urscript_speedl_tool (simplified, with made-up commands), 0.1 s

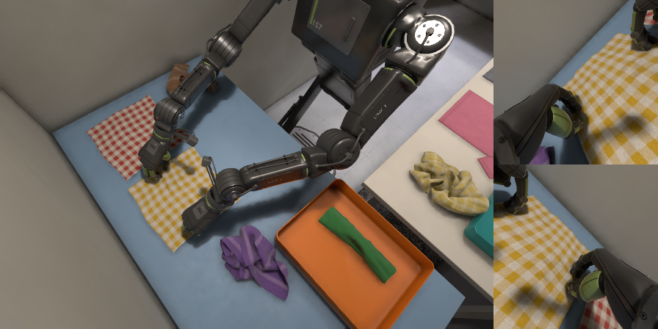R -238 816 397, 0 100 0, -63 0 -78, 15, tips 16 34 123, 23 64 124, 6 64 124, -10 41 57, -21 41 52. L -104 816 229, 1 100 0, 86 -1 51, 13, tips 16 -35 122, 23 -62 124, 6 -65 124, -10 -40 64, -21 -39 58. Base. Camera 830, 5 88 46, 100 -5 0

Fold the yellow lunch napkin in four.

right: speedl(in_tool([0.000, 0.000, 0.000, 0.00, 0.00, 0.00]), a=5)
right: rq_move(207)
right: set_thumb([0.000, 0.000, 0.000])
right: set_index([0.000, 0.001, 0.010])
right: set_middle([0.000, 0.000, 0.000])
right: set_ring([-0.002, -0.003, 0.010])
right: set_little([-0.001, -0.003, 0.010])
left: speedl(in_tool([0.000, 0.003, -0.003, 0.00, 0.00, 0.00]), a=5)
left: rq_move(185)
left: set_thumb([0.000, 0.000, 0.000])
left: set_index([0.005, -0.022, 0.008])
left: set_middle([0.000, 0.000, 0.000])
left: set_ring([0.000, 0.000, 0.000])
left: set_little([0.000, 0.000, 0.000])
set_base([0.000, 0.000, 0.00])
